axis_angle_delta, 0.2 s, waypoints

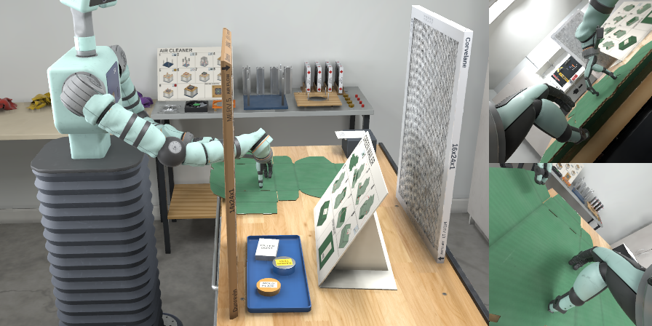R 559 -51 965, 1 1 -100, 31 95 1, 70, tips 12 -3 104, 18 80 105, 3 80 105. L 404 69 1002, 65 -11 -75, -74 13 -66, 44, tips 13 -9 105, 18 -65 105, 3 -65 105. Base. Camera 481 -1935 1821, 1 92 -39, 100 -1 -2

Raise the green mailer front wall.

right position: -0.2 -0.3 -1.1; rotation: -0.10 0.60 -0.79 0.9; gripper: 7.0; thumb: 0.3 0.2 0.0; index: 0.0 0.0 0.0; middle: 0.0 0.3 0.1
left position: 4.0 -0.1 2.0; rotation: 0.18 0.98 0.00 15.5; gripper: 2.9; thumb: -0.1 -0.8 -0.1; index: 0.0 0.0 0.0; middle: 0.0 0.0 0.0
base: 0.0 0.0 0.0
